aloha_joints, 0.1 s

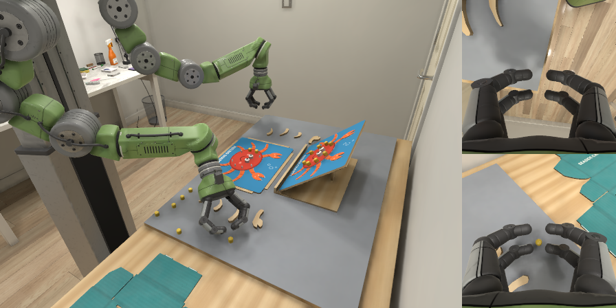R joints -18 -38 76 47 103 91 -31, 491 -261 49, 39 -65 -65, -86 -51 0, 19, tips 18 -18 131, 18 17 130, -18 17 130, -18 -17 130. L joints 31 16 33 56 131 134 87, 513 457 75, 1 0 -100, -98 21 -1, 19, tips 18 17 131, 18 -17 131, -18 -17 130, -18 17 130. Torso joints 754. Base. Camera 606 -741 580, -17 83 -53, 98 16 -6
[0.543, 0.285, 0.582, 0.984, 2.281, 2.339, 1.519, 0.15, 0.018, 0.017, 0.131, 0.018, -0.017, 0.131, -0.018, -0.017, 0.130, -0.018, 0.017, 0.130, -0.310, -0.669, 1.324, 0.821, 1.801, 1.593, -0.550, 0.15, 0.018, -0.018, 0.131, 0.018, 0.017, 0.130, -0.018, 0.017, 0.130, -0.018, -0.017, 0.130, 0.754, 0.000, 0.000, 0.000]

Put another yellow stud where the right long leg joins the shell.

[0.543, 0.285, 0.582, 0.984, 2.281, 2.339, 1.519, 0.15, 0.018, 0.017, 0.131, 0.018, -0.017, 0.130, -0.018, -0.018, 0.130, -0.018, 0.016, 0.130, -0.256, -0.695, 1.371, 0.843, 1.940, 1.587, -0.660, 0.15, 0.018, -0.017, 0.131, 0.018, 0.018, 0.131, -0.018, 0.017, 0.130, -0.018, -0.018, 0.130, 0.754, 0.000, 0.000, 0.000]
